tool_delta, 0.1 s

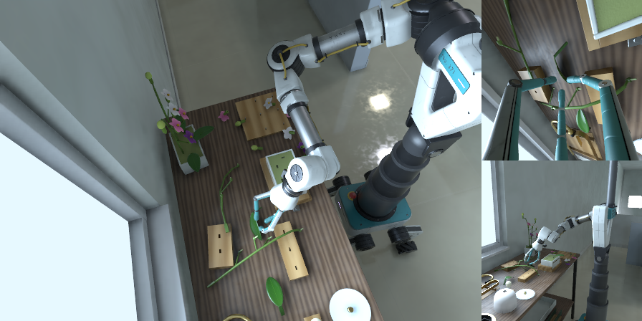R -36 1008 302, -45 87 -19, 74 24 -62, 26, tips 0 -19 199, 17 10 199, -17 10 199. Base. Camera 1079, -9 88 47, 99 10 0

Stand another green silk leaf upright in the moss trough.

R500500501503500494501i500500500m500500500 B500500500
